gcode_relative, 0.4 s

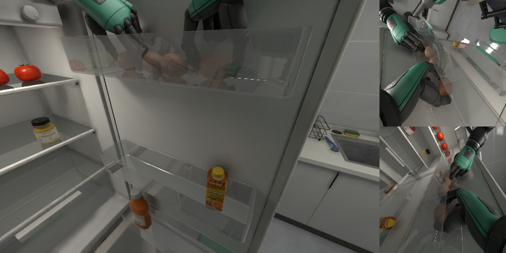R 373 -42 1505, 43 -14 -89, 55 83 13, 51, tips 15 13 125, 24 79 126, 6 79 126, -10 40 66, -21 39 60. L 478 145 1506, 55 -7 -83, 42 88 20, 54, tips 15 -13 125, 23 -85 125, 6 -78 126, -10 -40 66, -22 -39 60. Base. Head 0 28. Camera 92 0 1535, 88 0 -47, 0 -100 0

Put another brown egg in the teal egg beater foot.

T1 G91 G1 X0.9 Y1.3 Z0.4 A0.0 B0.0 C0.0 S35.0
T1 M100 (thumb) 1.0 8.3 -1.4
T1 M100 (index) 0.2 -1.5 -0.3
T1 M100 (middle) 0.0 -1.8 -1.3
T1 M100 (ring) -0.2 0.0 -2.7
T1 M100 (little) 0.0 0.0 -2.2
T2 G91 G1 X-1.1 Y-1.8 Z-0.7 A0.0 B0.0 C0.0 S35.7
T2 M100 (thumb) 0.4 -7.9 -1.0
T2 M100 (index) -0.9 6.8 -0.1
T2 M100 (middle) -0.1 2.2 -0.9
T2 M100 (ring) 0.1 0.4 -2.4
T2 M100 (little) 0.6 -0.1 -1.9
